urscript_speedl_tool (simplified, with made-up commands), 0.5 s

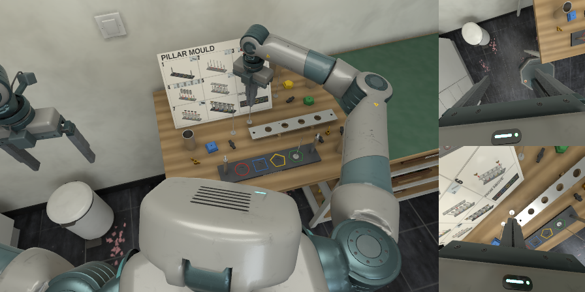R 78 752 693, 0 100 0, 79 0 -61, 2. L -420 568 347, 0 100 0, 99 0 14, 128. Base. Camera 897, -4 83 55, 100 5 0

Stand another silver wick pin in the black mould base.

right: speedl(in_tool([-0.165, 0.171, -0.019, -0.01, 0.00, 0.18]), a=5)
right: rq_move(255)
left: speedl(in_tool([-0.001, 0.000, 0.000, 0.00, 0.00, 0.00]), a=5)
left: rq_move(0)
set_base([0.000, 0.000, 0.000])
